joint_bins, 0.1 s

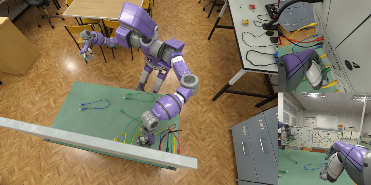R joints 15 46 52 118 105 -81 -2, 377 -345 232, 22 62 -75, 88 20 42, 9, tips 18 30 106, 18 65 108, 6 43 74, -10 40 66. L joints 138 49 -116 72 92 -71 149, 660 356 200, 62 -38 -69, 27 -71 64, 1, tips 17 -34 107, 19 -55 108, 7 -46 62, -11 -44 55. Torso joints 432. Base. Camera 731 443 1018, -37 -32 -87, -59 80 -4

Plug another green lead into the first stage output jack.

128 128 128 128 128 128 128 24 128 128 128 128 128 128 128 128 128 128 128 128 128 129 127 130 124 132 134 0 128 128 128 128 128 128 128 128 128 128 128 128 128 128 128 128
